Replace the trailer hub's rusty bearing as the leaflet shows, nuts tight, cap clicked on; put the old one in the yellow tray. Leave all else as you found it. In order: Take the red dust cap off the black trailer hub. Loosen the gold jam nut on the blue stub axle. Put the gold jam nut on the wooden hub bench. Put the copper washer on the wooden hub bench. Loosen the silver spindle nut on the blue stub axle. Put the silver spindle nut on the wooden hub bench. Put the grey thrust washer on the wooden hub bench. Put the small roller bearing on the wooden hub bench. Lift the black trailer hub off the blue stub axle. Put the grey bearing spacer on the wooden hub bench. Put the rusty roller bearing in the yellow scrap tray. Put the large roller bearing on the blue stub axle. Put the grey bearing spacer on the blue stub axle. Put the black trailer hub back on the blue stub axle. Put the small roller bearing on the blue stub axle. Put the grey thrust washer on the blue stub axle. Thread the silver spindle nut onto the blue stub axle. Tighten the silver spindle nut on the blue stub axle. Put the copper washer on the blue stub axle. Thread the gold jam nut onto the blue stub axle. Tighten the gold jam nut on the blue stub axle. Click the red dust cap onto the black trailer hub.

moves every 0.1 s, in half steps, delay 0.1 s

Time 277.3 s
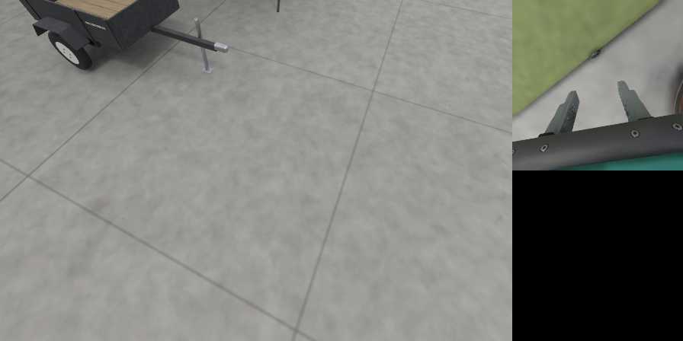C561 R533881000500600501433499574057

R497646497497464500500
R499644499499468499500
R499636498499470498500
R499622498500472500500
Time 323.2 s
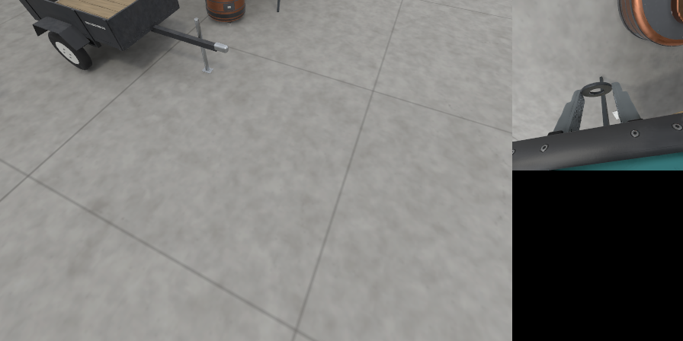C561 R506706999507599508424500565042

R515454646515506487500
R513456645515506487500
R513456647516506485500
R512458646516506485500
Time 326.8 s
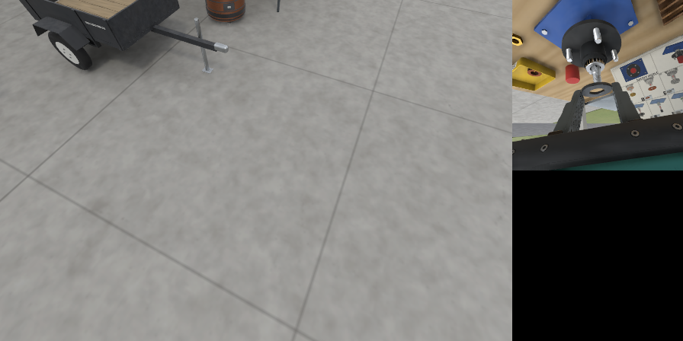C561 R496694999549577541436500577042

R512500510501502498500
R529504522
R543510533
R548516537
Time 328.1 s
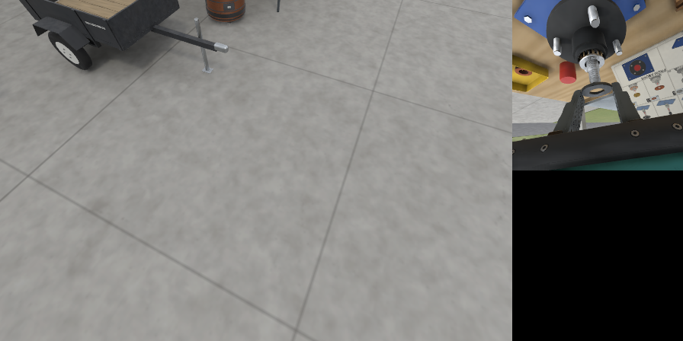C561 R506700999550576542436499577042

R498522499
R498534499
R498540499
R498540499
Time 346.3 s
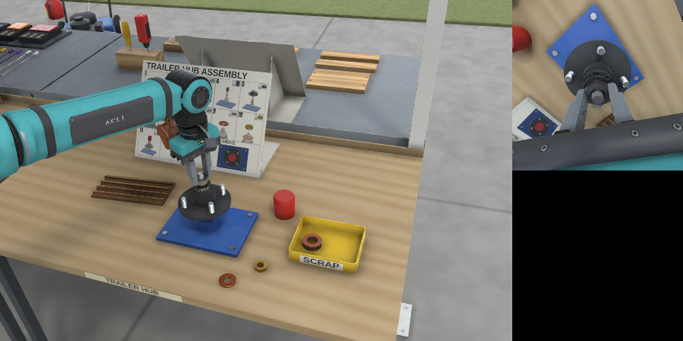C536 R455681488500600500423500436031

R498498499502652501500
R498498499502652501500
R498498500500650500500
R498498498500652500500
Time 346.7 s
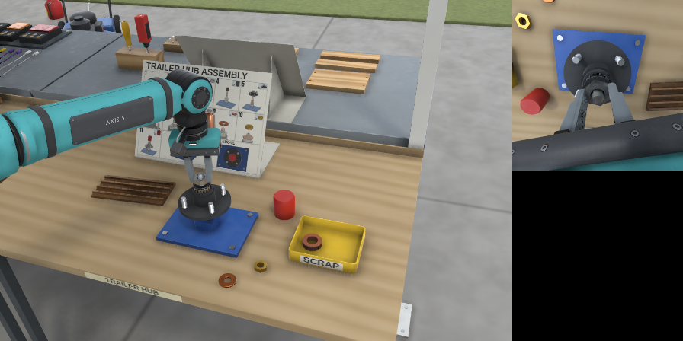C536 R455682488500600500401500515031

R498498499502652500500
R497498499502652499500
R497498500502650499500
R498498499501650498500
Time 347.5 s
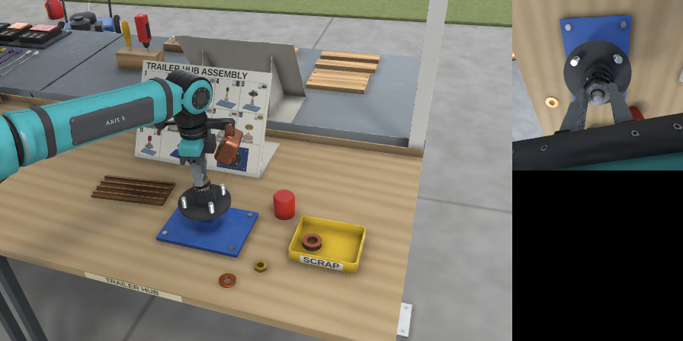C536 R455682488500600500525500597031

R497498499499652498500
R497498499500652500500
R499498499500650500500
R498498499500650500500
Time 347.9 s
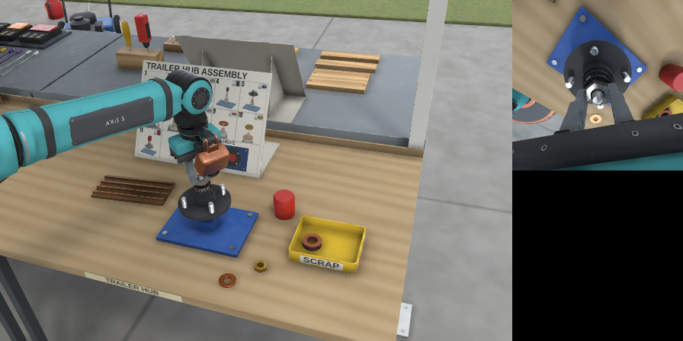C536 R455682488500600500589500546031

R498498499500652500500
R498498500500650500500
R498498498500614500500
R498498499500568500500
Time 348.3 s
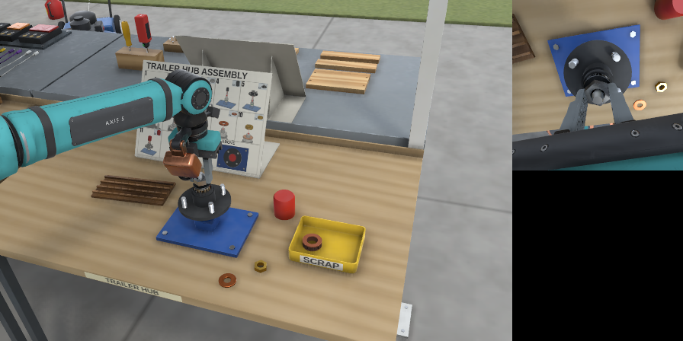C536 R455682488500600500594500465031

hold
hold
hold
hold
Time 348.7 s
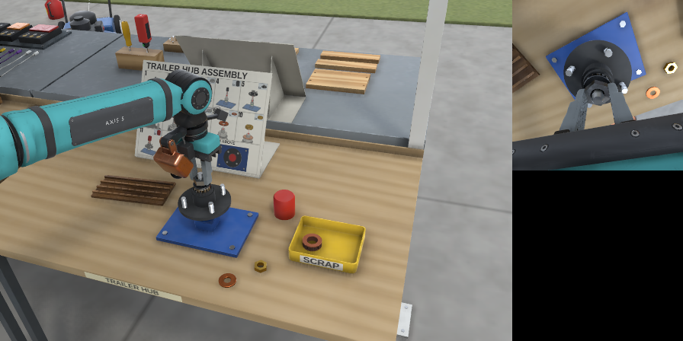C536 R455682488500600500585500448031

R497498499500468500516
R497498499500432500500
R497498499500394500500
R499498498500372500500
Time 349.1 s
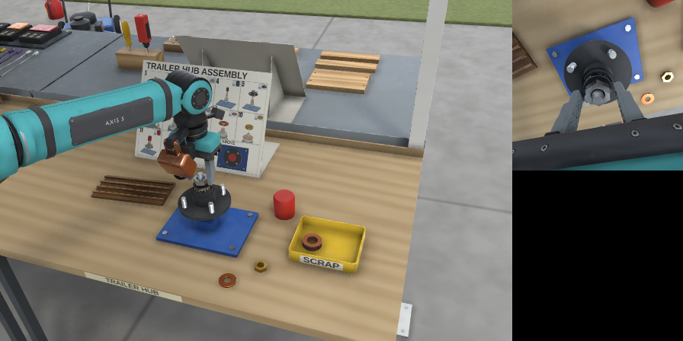C536 R455682488500600500594500466047

R499498498500360500500
R498498498500356500500
R498498500500354498500
R496498499501352498500
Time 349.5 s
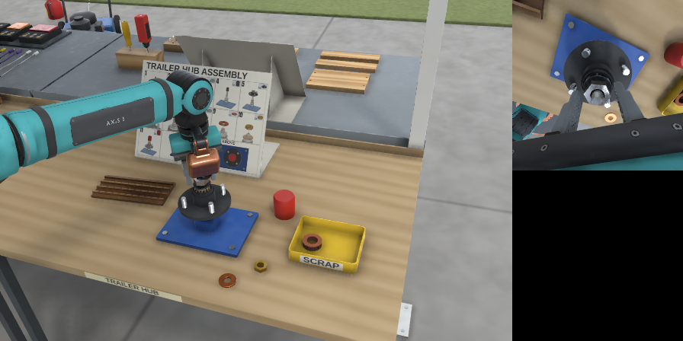C536 R455682488499600500592500540047

R498498499501352498500
R497498497500352500500
R499498498500354500500
R497498499500352500500
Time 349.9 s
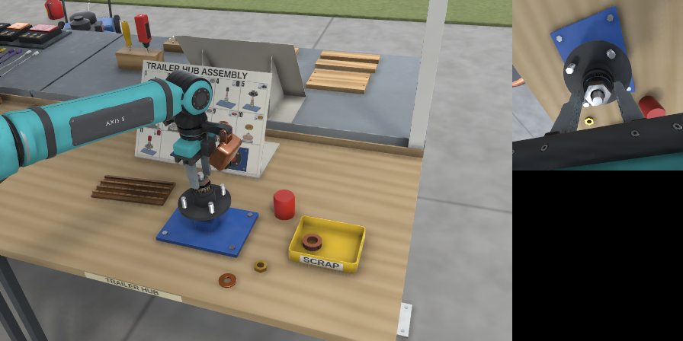C536 R455682488500600500533500594047

R498496499500352498500
R498496498500352498500
R498496498500354500500
R499498497500354500500
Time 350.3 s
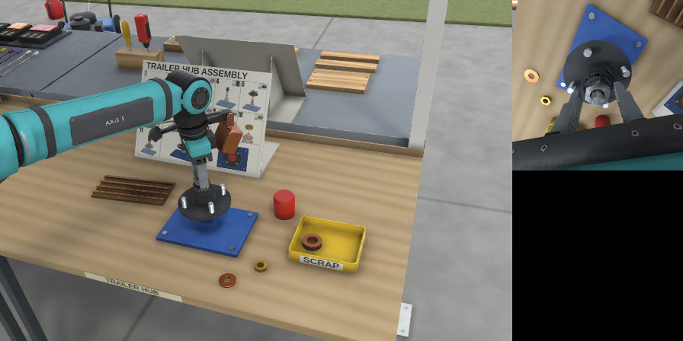C536 R455682488500600500454501589047

R498498499500352500500
R499498499500352500500
R497498499500352500500
R497498499501354502500
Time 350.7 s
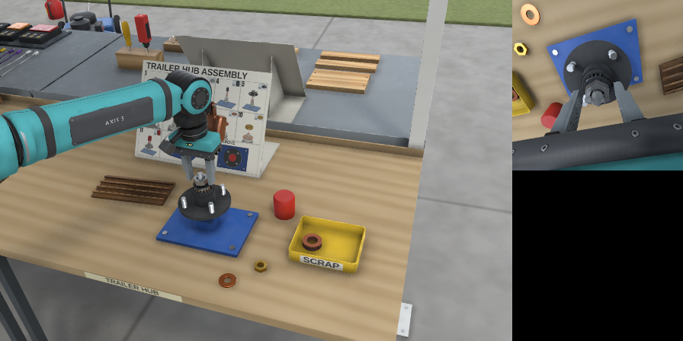C536 R455682488500600500404501527047

R498498498500354502500
R498496498500352500500
R498498500500352500500
R498498499500352500500
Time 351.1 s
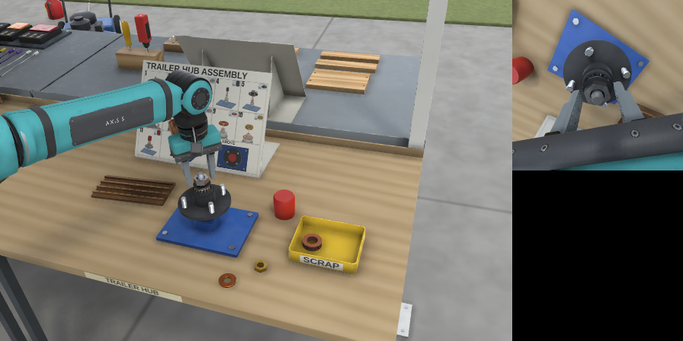C536 R455682488500600500414500449047

R498498499500352500500
R499498499500356500500
R499496498500390500500
R497496499500434500500
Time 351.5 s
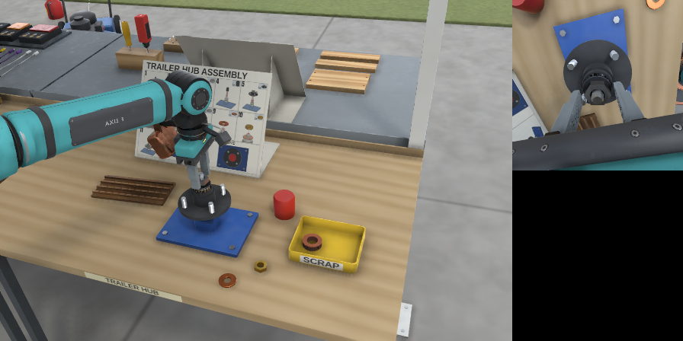C536 R455682488500600500478500402047

hold
hold
hold
hold
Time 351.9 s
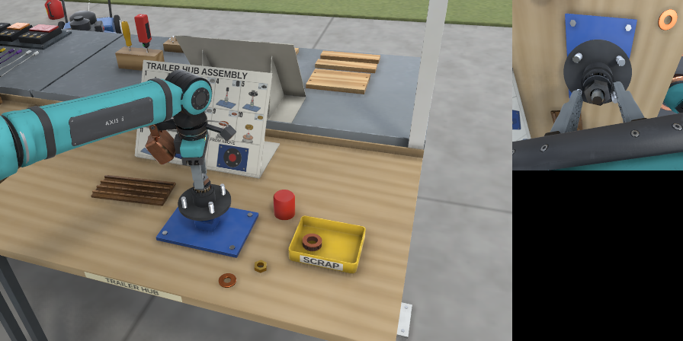C536 R455682488500600500497500400047

R498498498500500500460
R498498498500500500460
R500498498500500500465
hold
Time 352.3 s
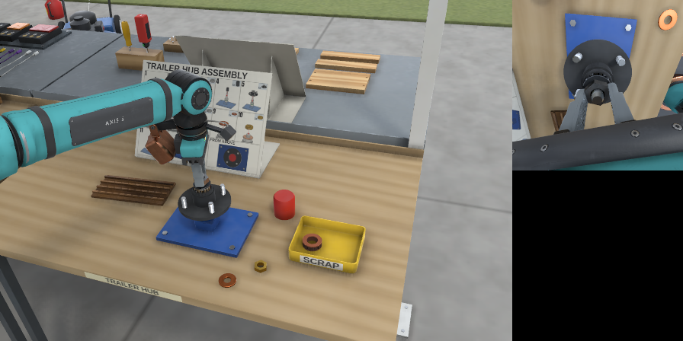C536 R455682488500600500497500400031

R500498498500518500500
R500498498500560500500
R500498500500604500500
R500498498500634500500
R499498498500646500500
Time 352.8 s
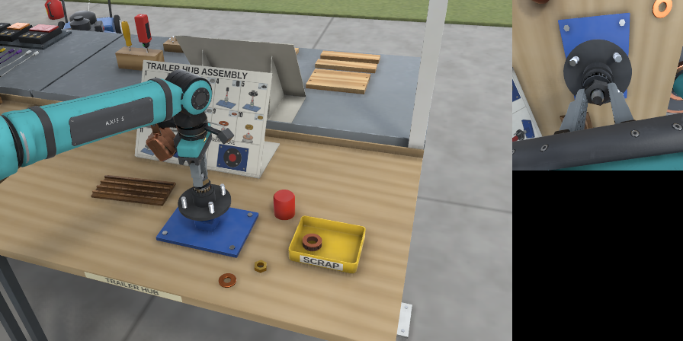C536 R455682488500600500473500404031

R499498498500650500500
R499498498500650500500
R498498499500652500500
R499498497500652500500
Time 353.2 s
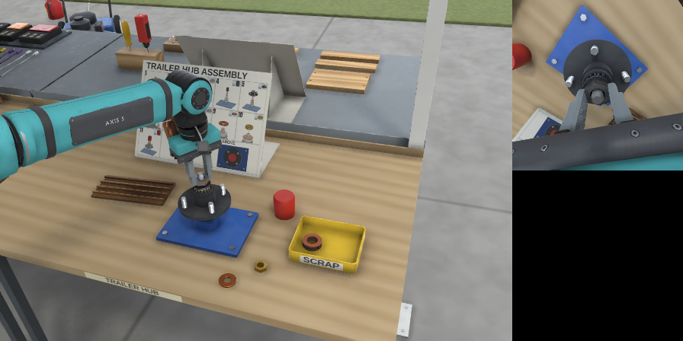C536 R455682489500600500412500453031

R499498498500650500500
R498498498500650500500
R498498498500650500500
R497498499500650500500
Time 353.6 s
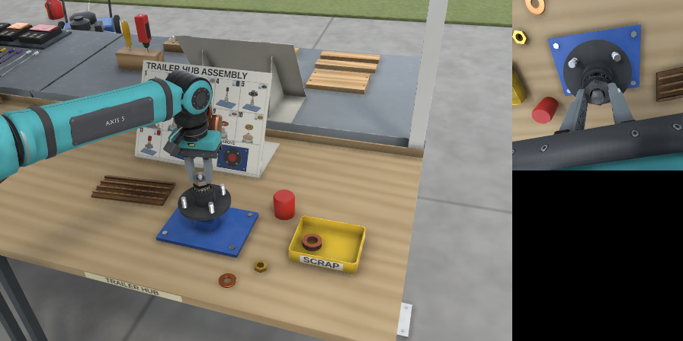C536 R455682489500600500406500534031

R499498498500650500500
R497498497500650500500
R497498498500650500500
R498498499500650500500
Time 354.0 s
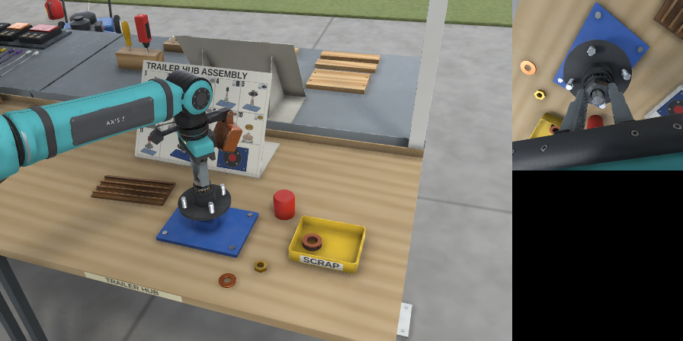C536 R455682488500600500461500592031

R498498500500650500500
R498498498500650500500
R498498498500650500500
R497498499500650500500
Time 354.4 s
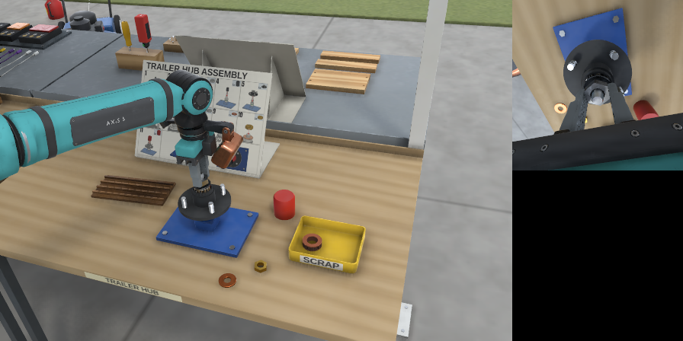C536 R455682488500600500542500591031

R497498500500650500500
R497498500500650500500
R497498501500650500500
R498498499500650500500
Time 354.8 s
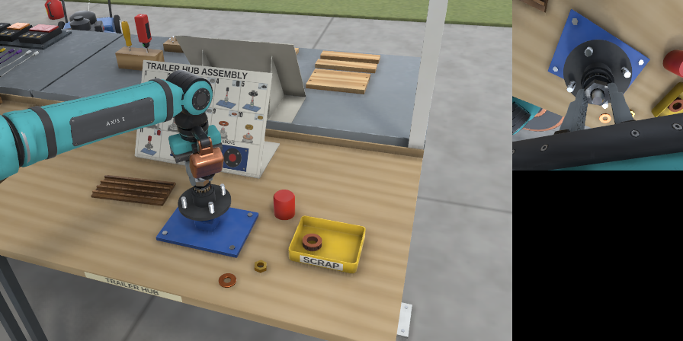C536 R455682488500600500595500530031

R498498500500640500500
R498498500500600500500
R498498501500556500500
hold
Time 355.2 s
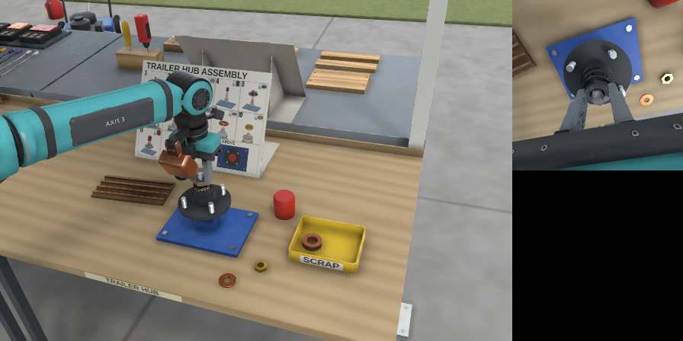C536 R455682488500600500590500456031

hold
hold
R500498500500494500516
R500498500499466498500
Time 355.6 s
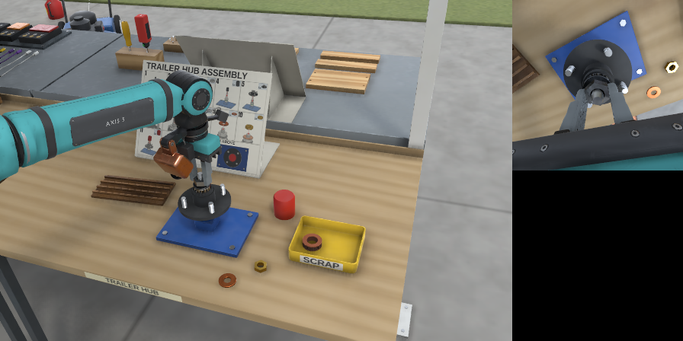C536 R455682488500600500585500447031

R500498500499432498500
R497498499500396500500
R497498497500374500500
R498498499500360500500
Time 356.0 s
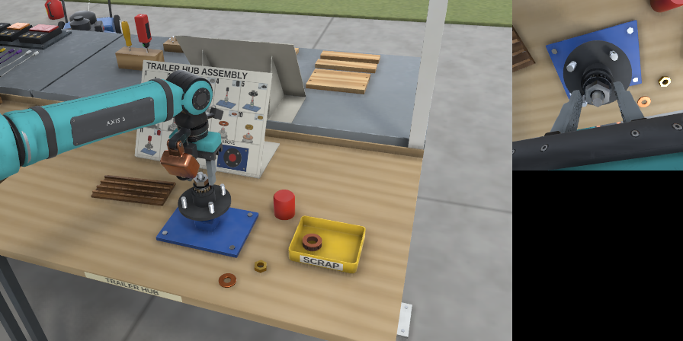C536 R455682489500600500596500473047

R498498498500356500500
R498498498500352500500
R498498499500352500500
R498498499501352498500
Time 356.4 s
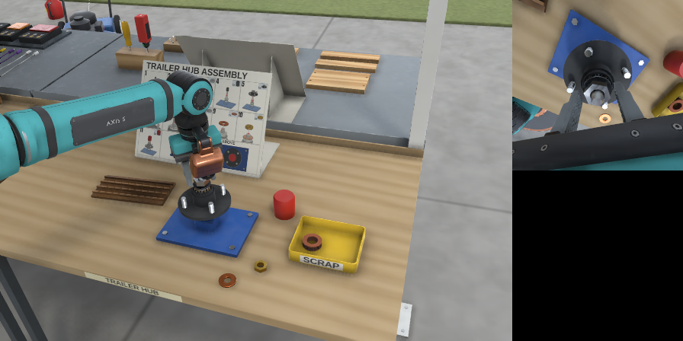C536 R455682488500600500587500549047

R498496499501352498500
R498496497500354500500
R497496499500354500500
R498498499500354500500
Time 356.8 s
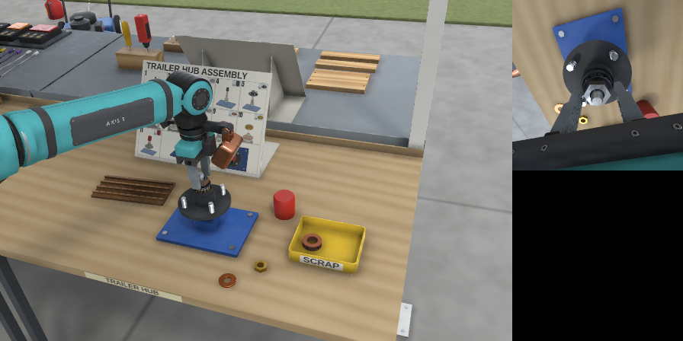C536 R455682488500600500524500597047

R498498500500352500500
R498498498500352500500
R498498499500352500500
R498498499500352500500
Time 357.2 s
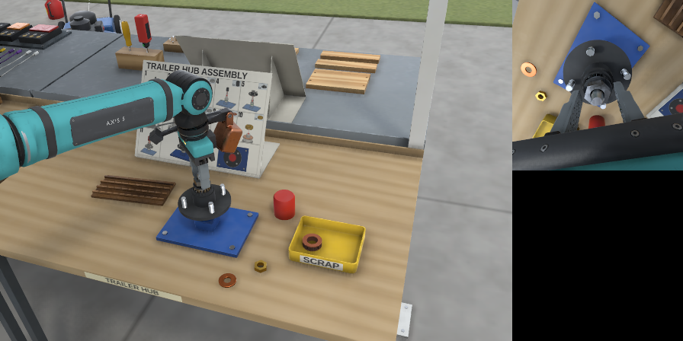C536 R455682488500600499445501584047

R499498499501352501500
R499498498501352502500
R499498498500354500500
R498496498500354500500
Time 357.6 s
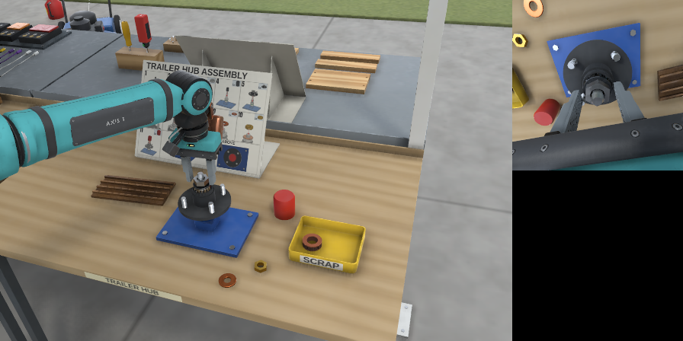C536 R455683488500600500402500517047

R496496498500352500500
R496496499500352500500
R498498499500352500500
R498498499500352500500
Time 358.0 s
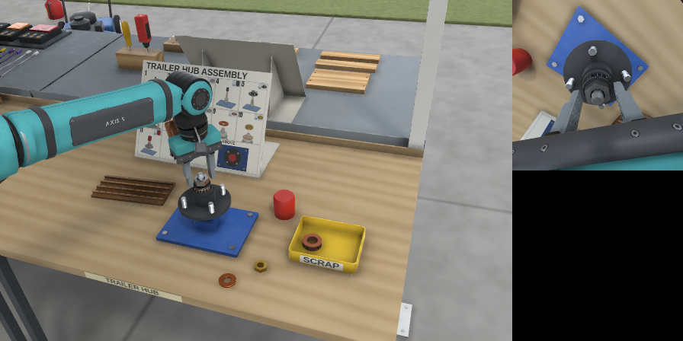C536 R455682488500600500420500440047

R499498499500356500500
R499498498500390500500
R497498499500434500500
hold
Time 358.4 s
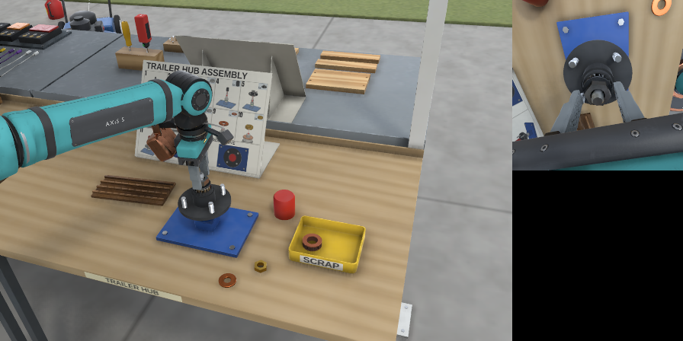C536 R455682488500600500485500401047

hold
hold
hold
R498496498500500500460
